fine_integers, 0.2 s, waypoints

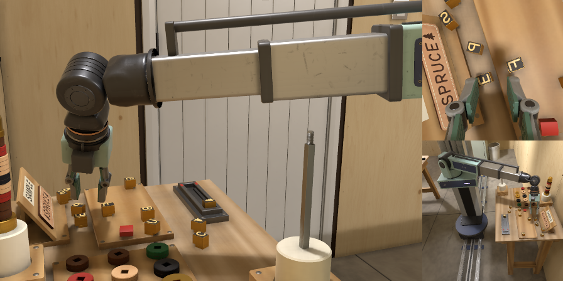R 455 659 852, 48 -1 -88, -27 -96 -13, 33. Base. Camera -353 719 1140, 91 -32 -24, -33 -94 0
45464,65904,85196,-29542,4509,-7515,3317,0,0,0

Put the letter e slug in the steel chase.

45806,67479,84596,-30289,579,-8755,3317,-12,7,0
